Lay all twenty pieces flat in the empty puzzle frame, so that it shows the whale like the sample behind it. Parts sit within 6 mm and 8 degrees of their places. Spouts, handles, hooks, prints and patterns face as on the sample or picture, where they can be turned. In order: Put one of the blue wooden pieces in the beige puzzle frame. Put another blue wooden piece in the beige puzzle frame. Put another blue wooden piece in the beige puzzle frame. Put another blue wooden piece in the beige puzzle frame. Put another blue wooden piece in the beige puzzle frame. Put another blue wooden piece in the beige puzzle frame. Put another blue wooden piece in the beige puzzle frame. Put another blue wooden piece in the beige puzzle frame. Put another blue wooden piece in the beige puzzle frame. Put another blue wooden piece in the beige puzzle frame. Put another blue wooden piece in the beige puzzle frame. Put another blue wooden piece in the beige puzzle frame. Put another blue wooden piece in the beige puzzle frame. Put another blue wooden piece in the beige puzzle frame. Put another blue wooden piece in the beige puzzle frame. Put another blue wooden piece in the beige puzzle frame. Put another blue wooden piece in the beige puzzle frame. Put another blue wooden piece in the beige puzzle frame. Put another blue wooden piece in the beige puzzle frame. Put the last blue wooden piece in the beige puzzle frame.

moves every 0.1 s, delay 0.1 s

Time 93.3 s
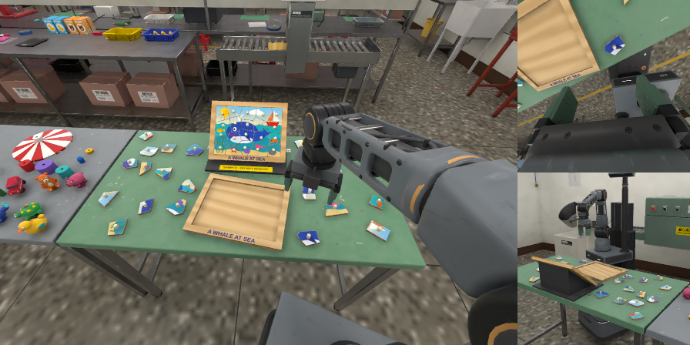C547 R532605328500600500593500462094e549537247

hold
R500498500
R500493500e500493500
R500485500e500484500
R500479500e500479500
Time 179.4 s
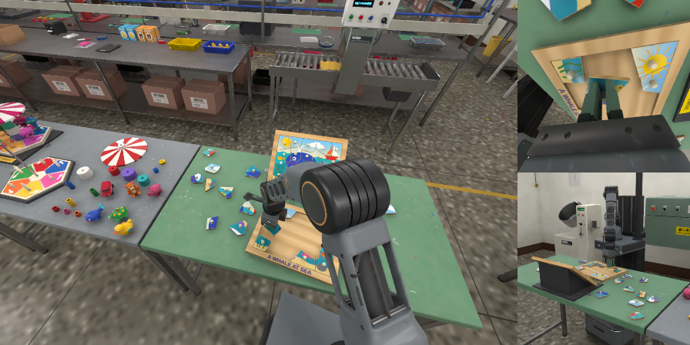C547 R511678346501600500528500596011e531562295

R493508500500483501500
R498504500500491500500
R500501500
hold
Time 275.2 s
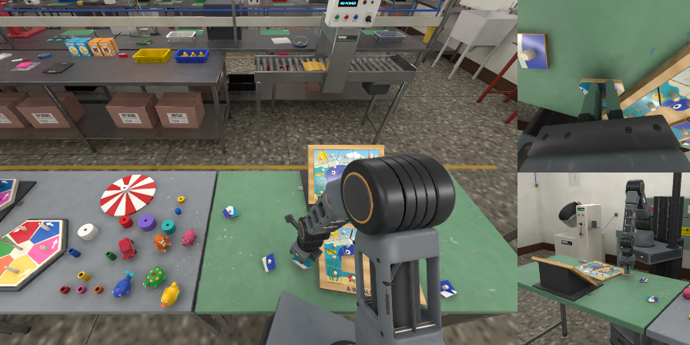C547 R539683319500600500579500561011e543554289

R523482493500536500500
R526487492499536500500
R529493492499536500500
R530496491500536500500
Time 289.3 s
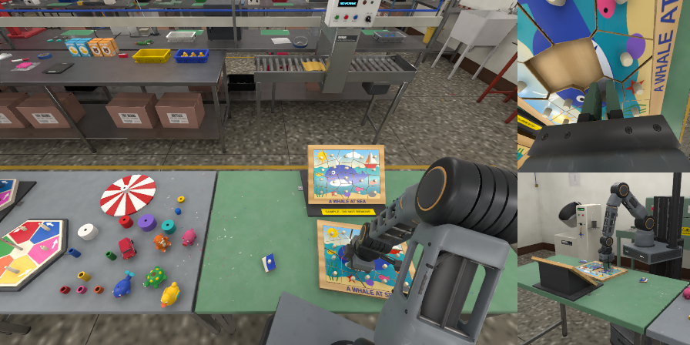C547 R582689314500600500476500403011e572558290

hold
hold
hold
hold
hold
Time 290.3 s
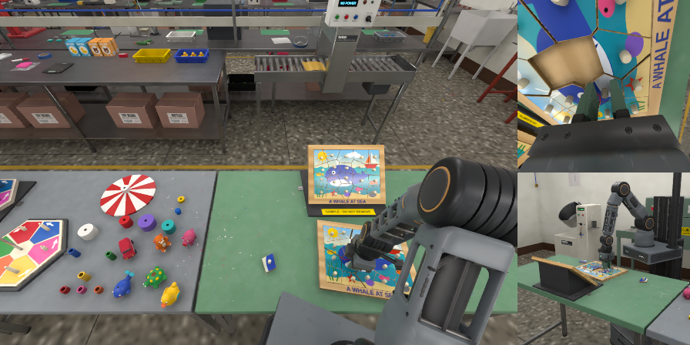C547 R582686314500600500476500403022e571556288

R476478502500482500500
R465482502500477500500
R456489503500475500500
R452496503500475500500
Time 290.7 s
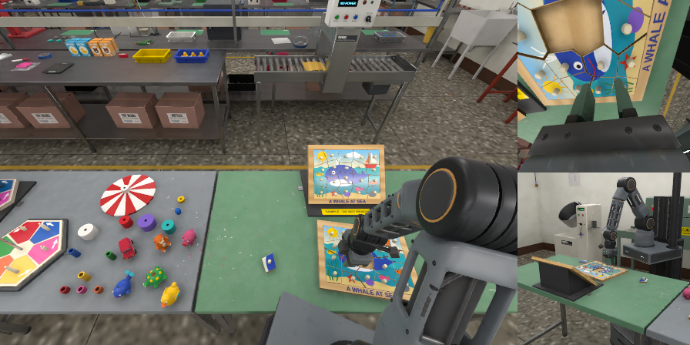C547 R572677315500600500502500400034e562549281

R451499504500474500500
R451500504500474501500
R450500503500475501500
R450501503500475501500
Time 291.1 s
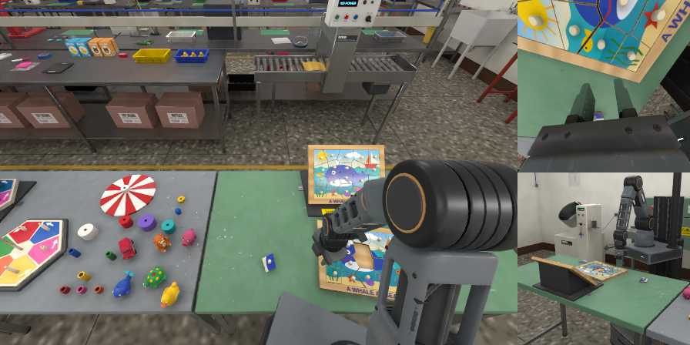C547 R551675316501600500539500408034e551548281

R451501504500475501500
R451501504500475500500
R451502503500475500500
R452504503500474501500
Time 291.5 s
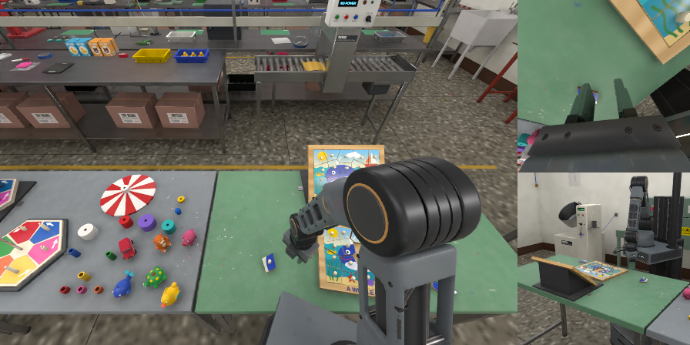C547 R530676317501600500571500429034e539549281

R459507504499474501500
R470509503499476501500
R483510502500481501500
R493508501501487501500
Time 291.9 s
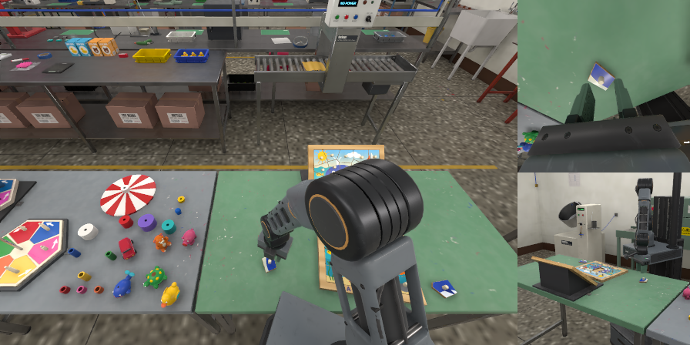C547 R512678318501600500592499460034e529553283

R498504500500493500500
hold
hold
hold
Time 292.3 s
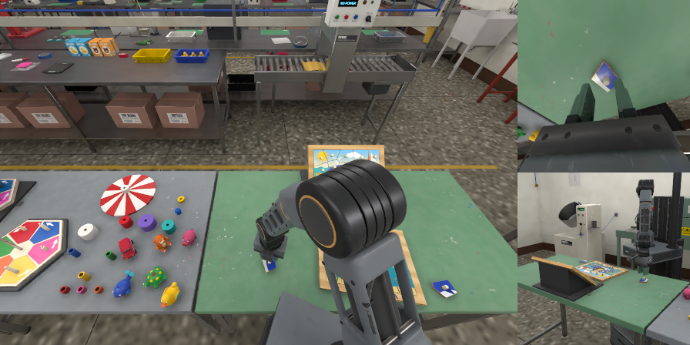C547 R510680319500600500596500473034e528554284

R501506500
R502512499
R501515499
R501516499
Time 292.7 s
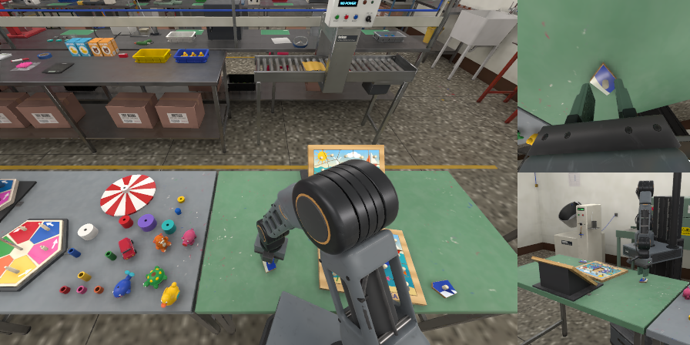C547 R511685318500600500596500472034e526557287

R501515500
R501512500500500500486
R500508500
R500505500
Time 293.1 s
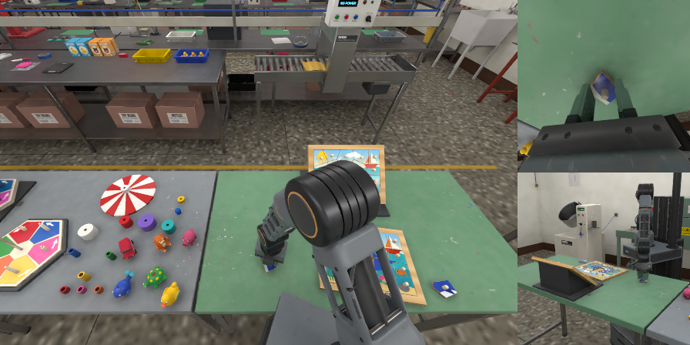C547 R511690318500600500596500472034e525560290

hold
hold
R500500500500500500473
hold
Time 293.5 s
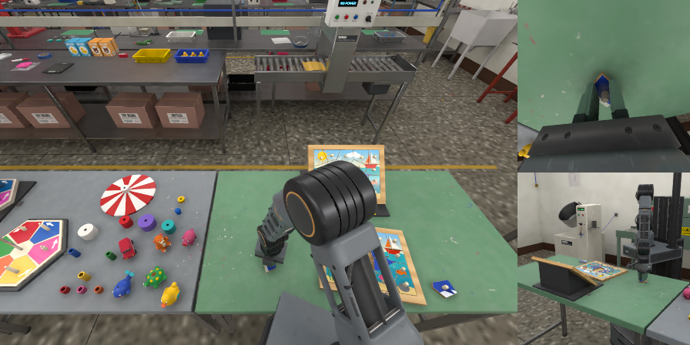C547 R511691318500600500596500472016e525561291

hold
hold
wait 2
R500493499
R501486499500501500500
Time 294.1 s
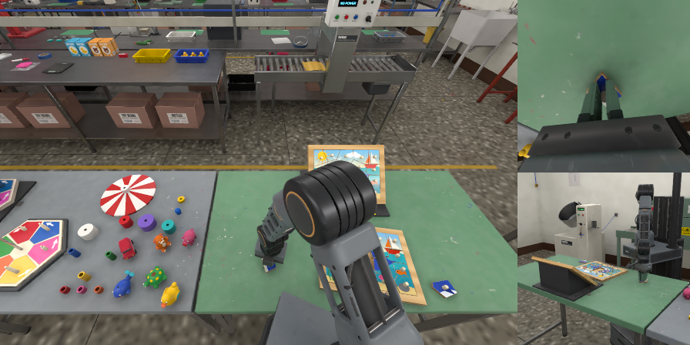C547 R511690318500600500596500472011e525561291

R505480500500507500500
R511476501500515500500
R523474502500522500500
R536477503500527500500
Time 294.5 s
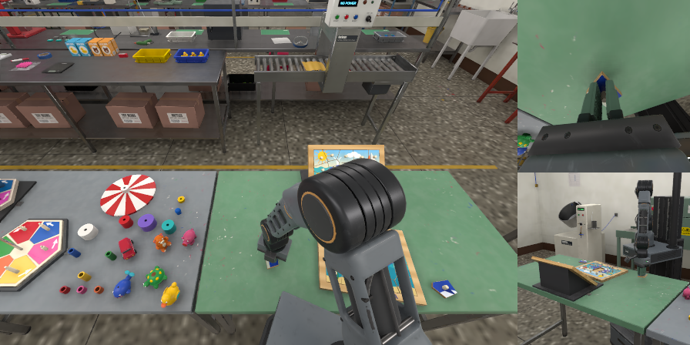C547 R514681318500600500591500458011e529555286

R546486504500530500500
R550494504500531500500
R552498504500531500500
R553500504500530499500
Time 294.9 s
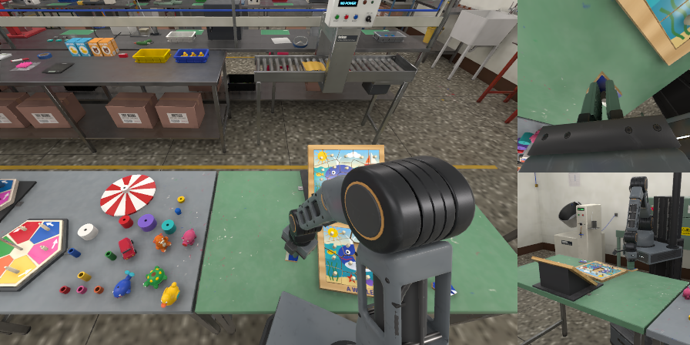C547 R534676320499600500563500422011e541550282

R553501504500530499500
R553500505500530499500
R553500505500530499500
R553501505500530499500
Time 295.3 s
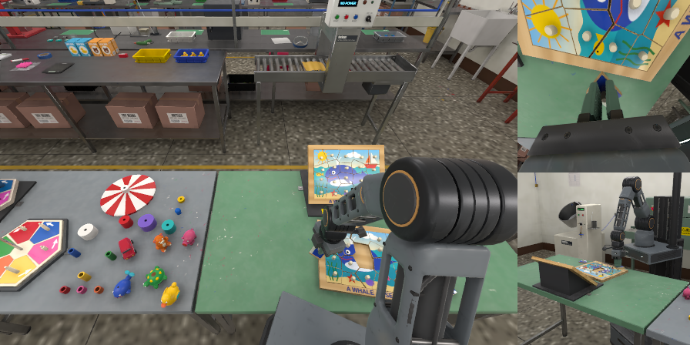C547 R557675322499600500522500403011e553550283

R553501504500531499500
R553501504500531500500
R553502505500530500500
R551504504500530499500
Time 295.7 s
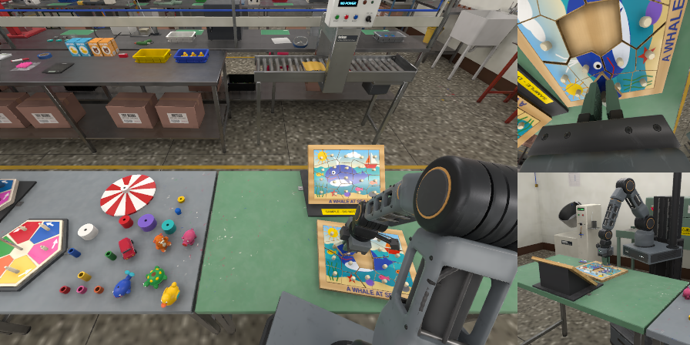C547 R580676323499600500476500403011e565551284

R542508504500530499500
R531512503500529499500
R518512502500523499500
R508509501500516500500
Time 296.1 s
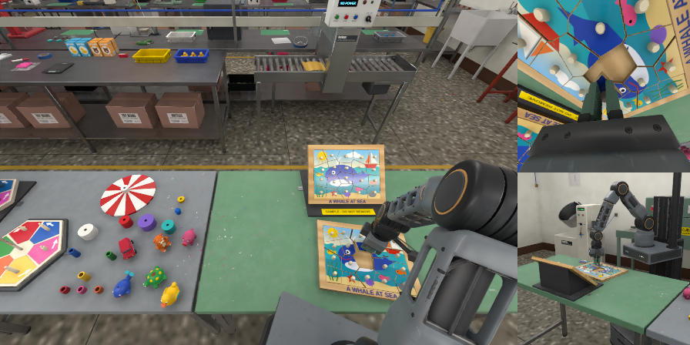C547 R596679325500600500437500422011e575556286

R502505501500508500500
hold
R500500500
R500500500500500500500
hold
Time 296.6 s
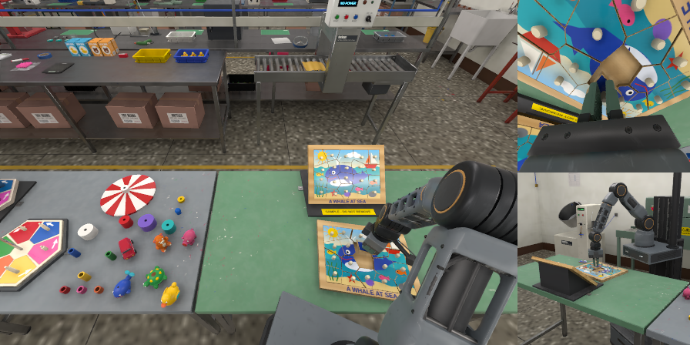C547 R597681325500600500429500429011e577558287

R500506499
R500511499
R500510499
R500507500
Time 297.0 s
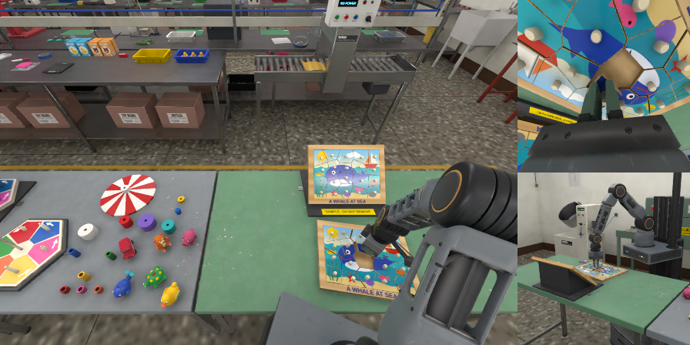C547 R597684325500600500429500429011e577559289

R500506500
R500506501
R500506502
R501505503
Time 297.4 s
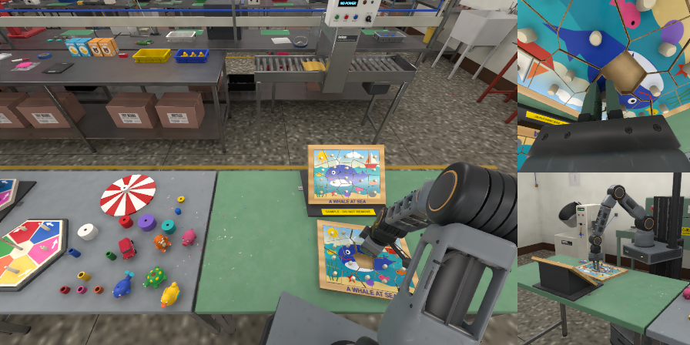C547 R597687325500600500429500429011e578561290

R501504502
R500504501
hold
hold
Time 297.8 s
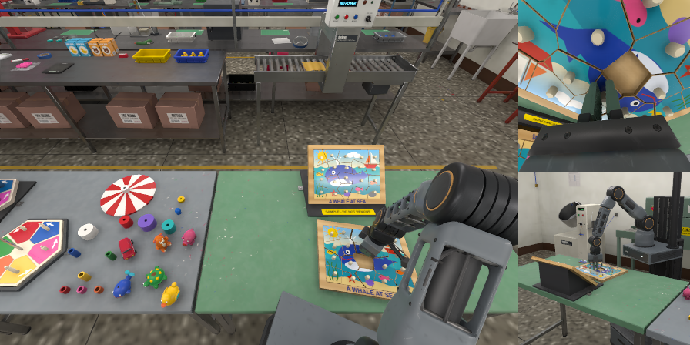C547 R597689326500600500429500429011e579563292

R500501501500500500511
hold
hold
hold
hold
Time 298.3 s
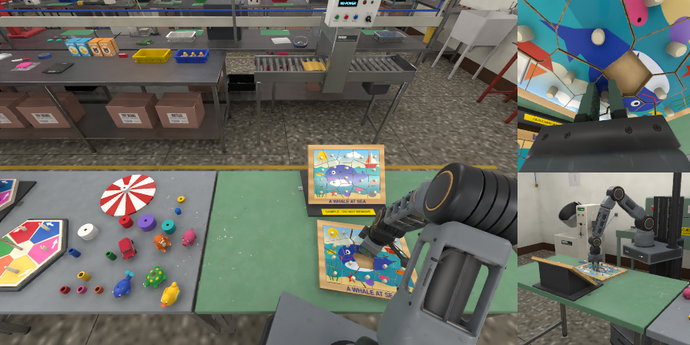C547 R597689326500600500429500429022e579563292

hold
R500500499
hold
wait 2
R500493500
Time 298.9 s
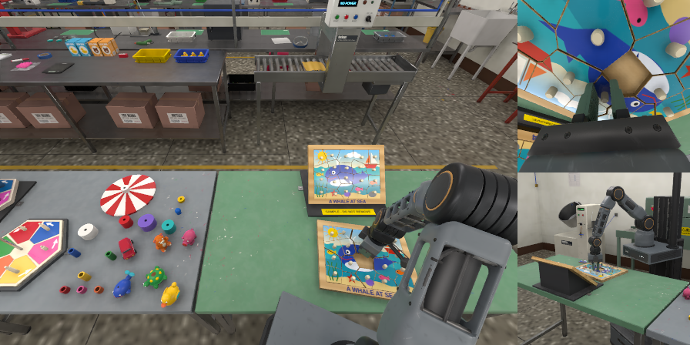C547 R597689326500600500429500429022e579563292

R501485500500499500512
R504479498500494500500
R510477494500487500500
R522478488500481500500
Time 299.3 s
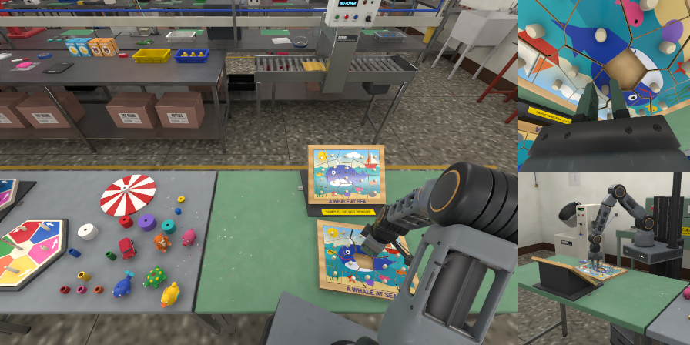C547 R598683325500600500432500427026e578560289

R533482483500476500500
R540490479500474500500
R543496477500474500500
R544499477499474500500
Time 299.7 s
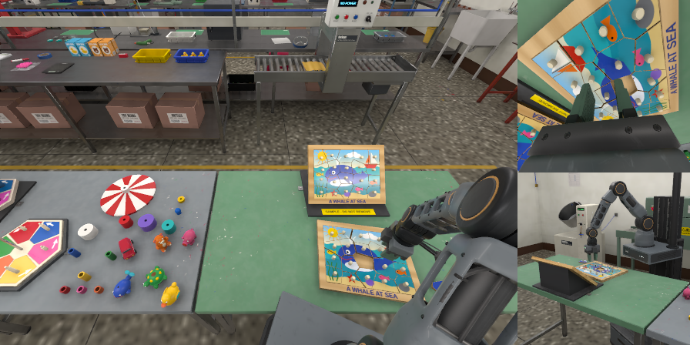C547 R611676319500600501460500408034e582555281

R545500477499473500500
R544501477500473500500
R544500477500473499500
R544501477500473499500
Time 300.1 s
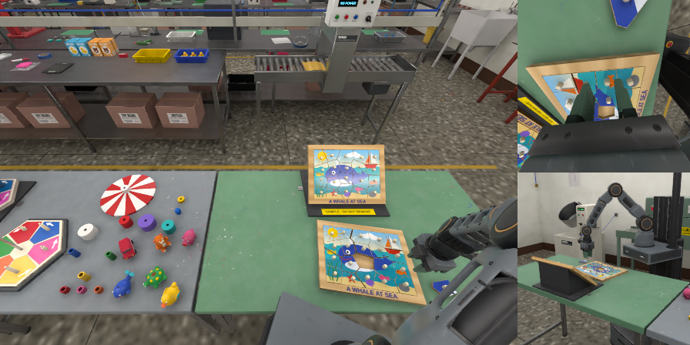C547 R630676308499600500499500400034e592558275

R543503477500474499500
R535507481500474500500
R526510486500474500500
R515510493500479499500
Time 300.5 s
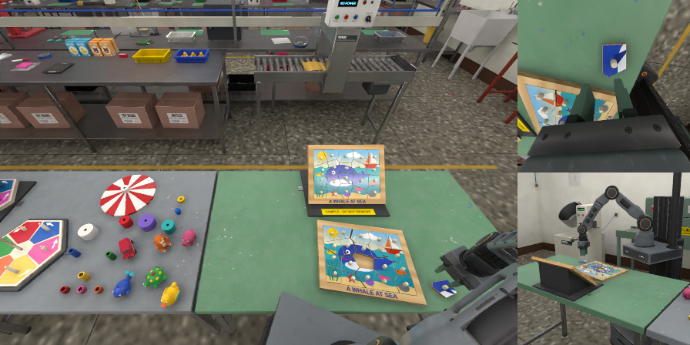C547 R648677299499600500538501407034e601563270

R507507497500486499500
R502504499500493499500
hold
hold
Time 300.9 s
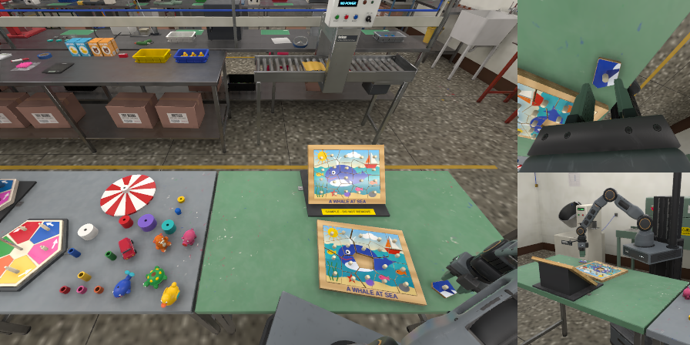C547 R653681297500600500558500418034e604566270

hold
R501505500
R503512501
R504516501
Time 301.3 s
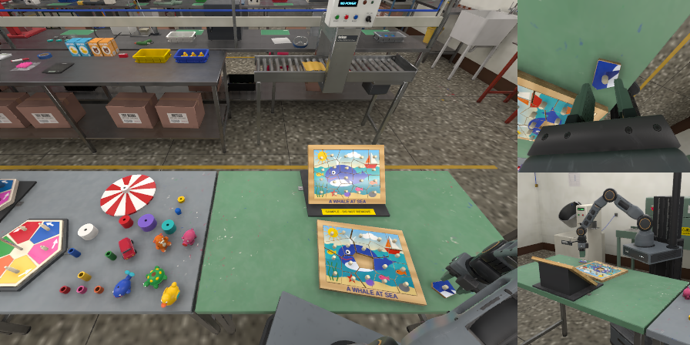C547 R653683297500600500558500418034e606568271

R503516501
R502514500
R501512500500500500486
R500509500
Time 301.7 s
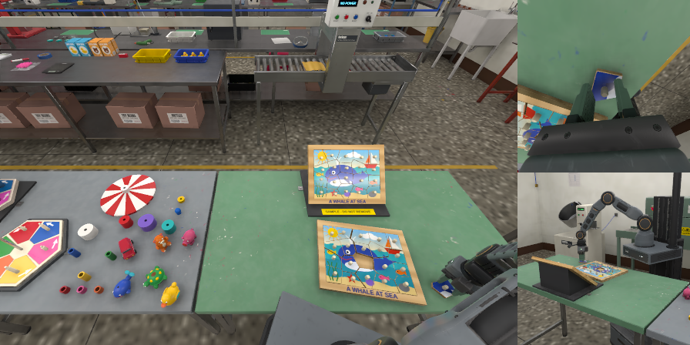C547 R654689297500600500558500418034e608571272

R500505500
hold
hold
R500500500500500500480
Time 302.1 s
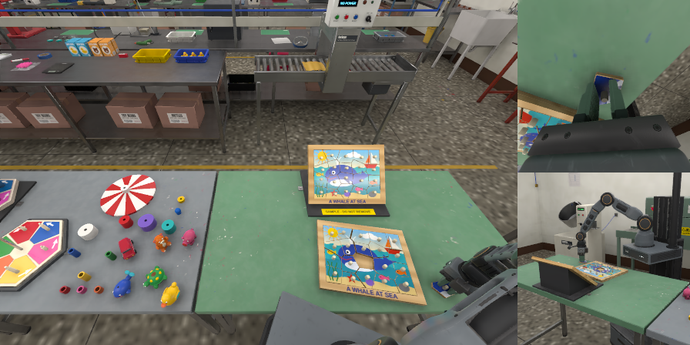C547 R654691297500600500558500418020e609573272

hold
hold
hold
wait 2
R500494500
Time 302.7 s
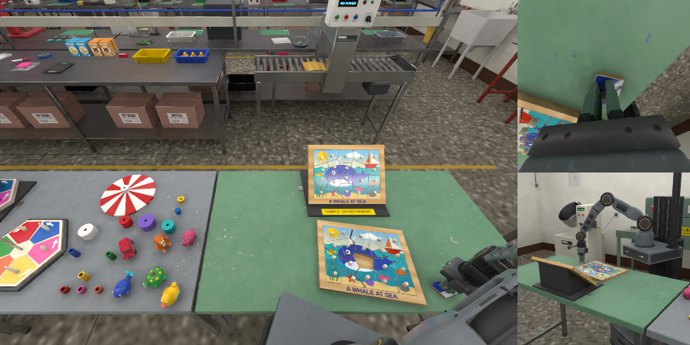C547 R654691297500600500558500418011e609573272

R499487500
R496479501500502500500
R490475503500504500500
R479475508500506500500
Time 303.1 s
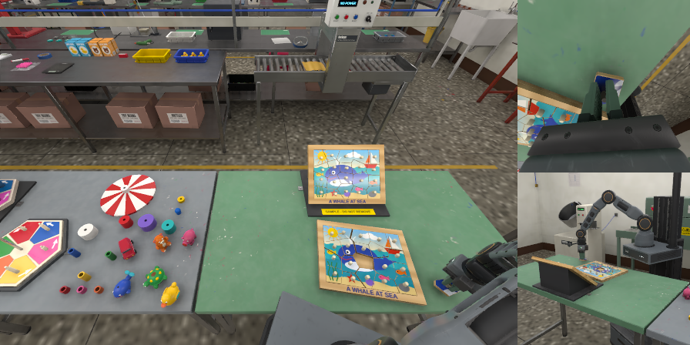C547 R653684297500600500556500417011e606569271

R467477512500508500500
R458485515499508501500
R453493516500508501500
R452498517500508500500
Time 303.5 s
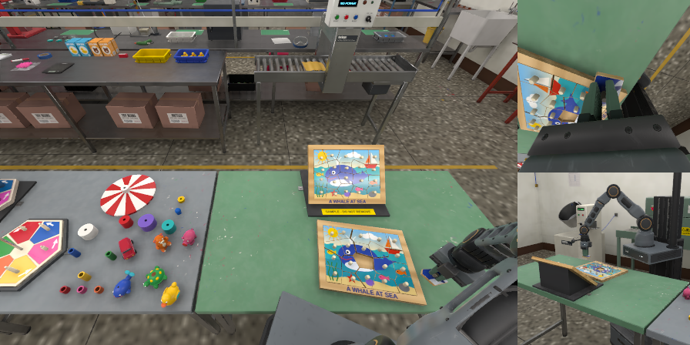C547 R638676303500600500546500411011e597560272

R452499516500508500500
R451500516500508501500
R451501517500509501500
R452502517500509500500
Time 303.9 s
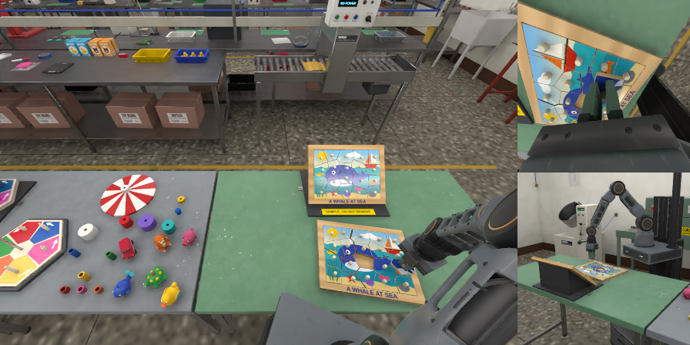C547 R616676310500600500535500406011e586555276

R454504516500508500500
R462508514501508501500
R472512510501508501500
R484512506500506501500
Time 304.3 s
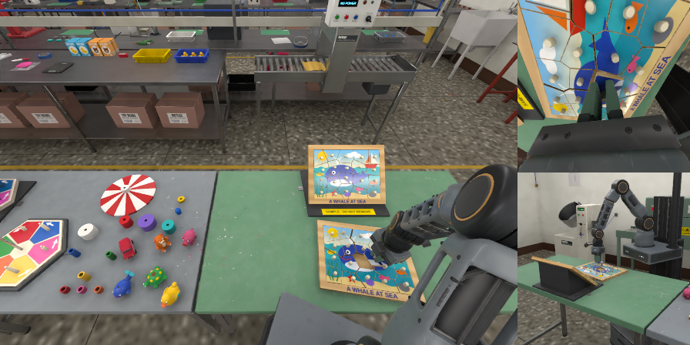C547 R598678316500600500522500403011e577553281

R493508503500504500500
R498504501
hold
hold
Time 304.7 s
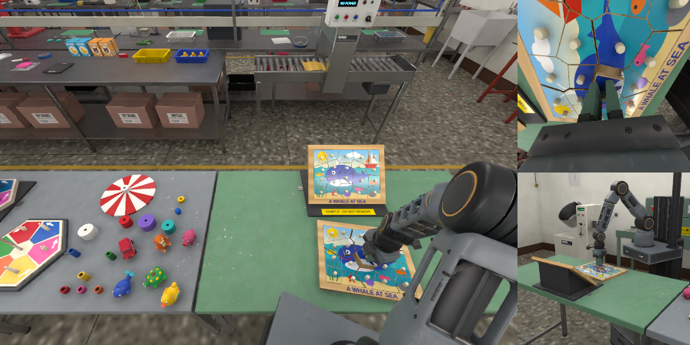C547 R595681317500600500517500402011e576555284

hold
R500506500
R500511501
R500511501
R500508500
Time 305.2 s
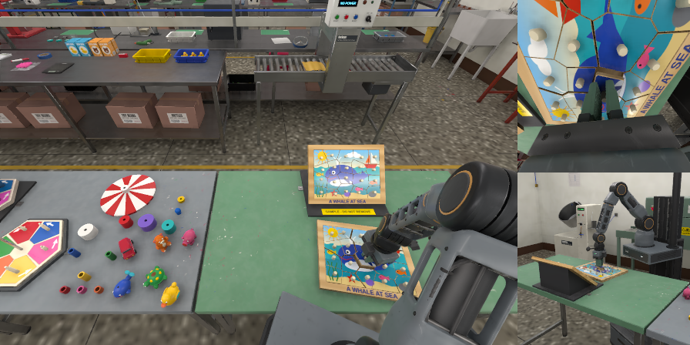C547 R595684317500600500517500402011e577557286

R500506499
R500506500
R500505500
R500505500
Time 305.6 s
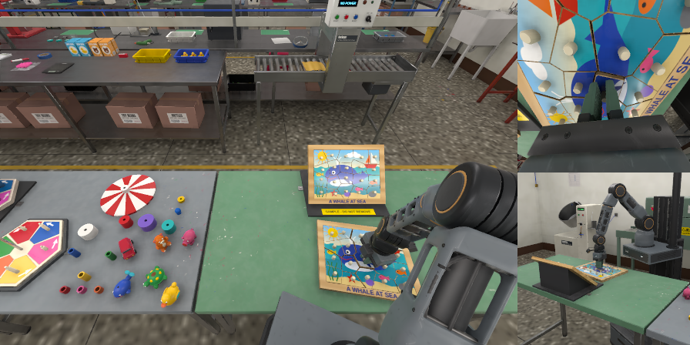C547 R595687317500600500517500402011e578559288

R500504500
R500504500
hold
hold
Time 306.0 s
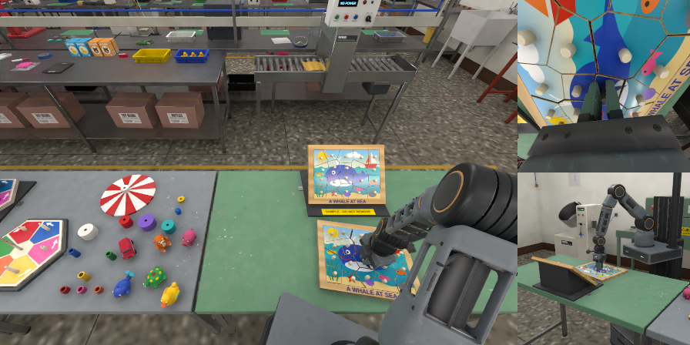C547 R595689317500600500517500402011e579560289

R500501500500500500511
hold
hold
hold
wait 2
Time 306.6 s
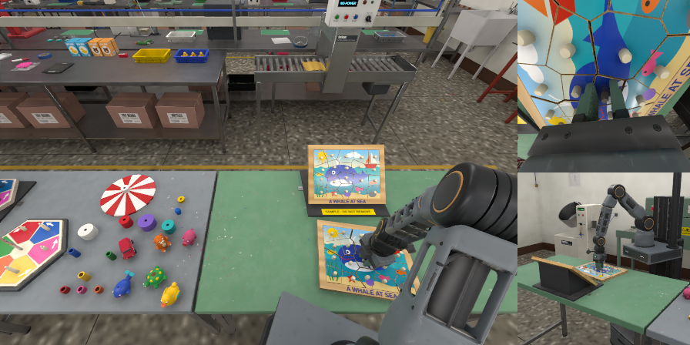C547 R595689317500600500517500402022e579560289

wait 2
R501493500
R500485500
R499479500
R499474500500500500538
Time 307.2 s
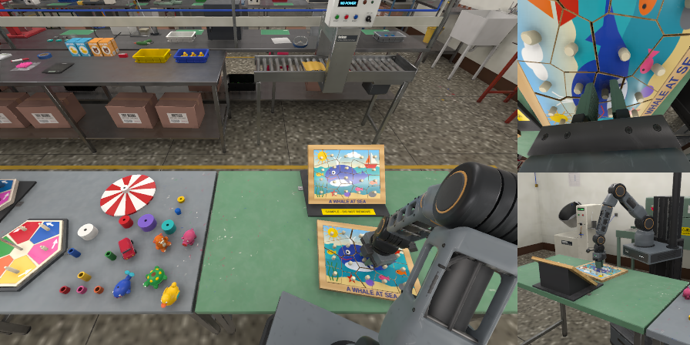C547 R595686317500600500517500402022e578558287

R497467501
R494460502
R490457503
R486457504
